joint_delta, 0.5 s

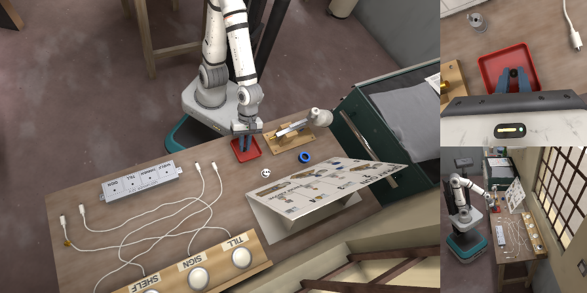R joints -55 -11 141 -17 22 -152, 293 292 24, 36 33 -87, 66 -75 -1, 15. Torso joints 281. Base. Camera 771 348 902, -43 -14 -89, -52 84 12

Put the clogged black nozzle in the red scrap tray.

R500500499503502497519 B500500500
